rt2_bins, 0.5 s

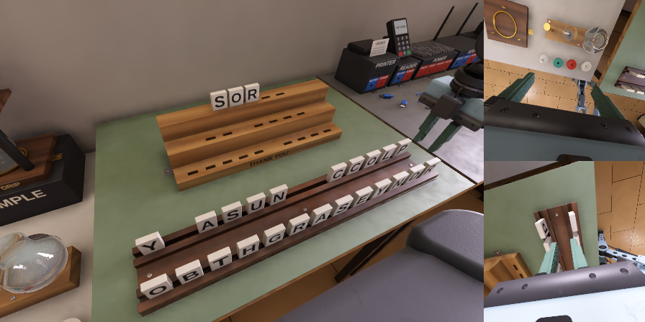R 363 -550 973, 1 1 -100, -100 1 -1, 24. L 402 381 1117, 0 0 -100, 0 -100 0, 110. Base. Head -24 46. Camera 196 -33 1288, 63 -28 -72, -41 -91 0

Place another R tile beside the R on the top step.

0 110 111 106 128 128 128 199 128 128 128 128 128 128 0 128 128 128 128 128
